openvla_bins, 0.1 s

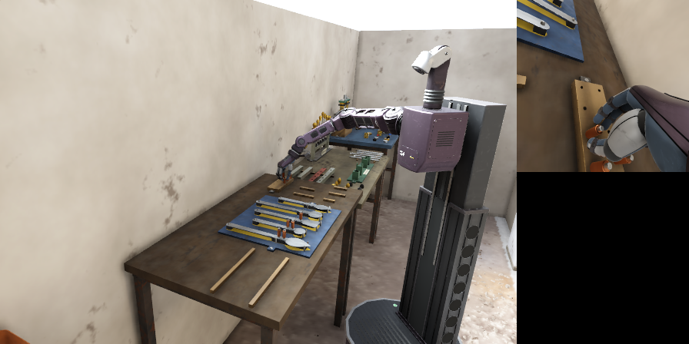R 134 32 1770, -1 95 32, -92 12 -36, 19, tips 12 24 104, 20 55 105, 5 55 105, -9 34 56, -18 33 50. Base. Camera 1462, 1 -95 -32

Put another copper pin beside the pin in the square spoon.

128 128 128 128 128 128 33 128 130 128 128 126 128 128 126 128 128 128 128 128 128 128 128 128 128
